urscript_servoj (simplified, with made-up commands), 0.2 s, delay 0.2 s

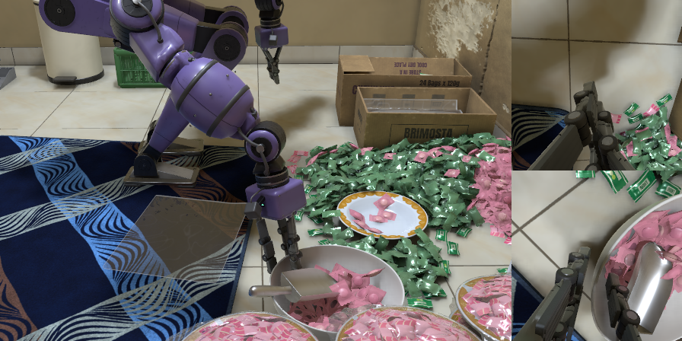R joints 14 41 13 75 40 -41 -56, 340 -595 94, 18 -19 -96, 67 -70 27, 28. L joints 99 69 -127 129 12 -58 -133, 341 220 215, 9 2 -100, 96 25 9, 0. Torso joints 19. Camera 276 -1444 745, 0 88 -47, 100 0 0
right: servoj([0.2451, 0.7194, 0.2348, 1.3129, 0.6915, -0.7204, -0.9735])
right: rq_move(199)
left: servoj([1.7303, 1.1973, -2.2175, 2.2513, 0.2067, -1.0075, -2.3275])
left: rq_move(255)
set_torso([0.019])

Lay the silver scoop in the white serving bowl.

right: servoj([0.2190, 0.7244, 0.2460, 1.3617, 0.6856, -0.7434, -0.9521])
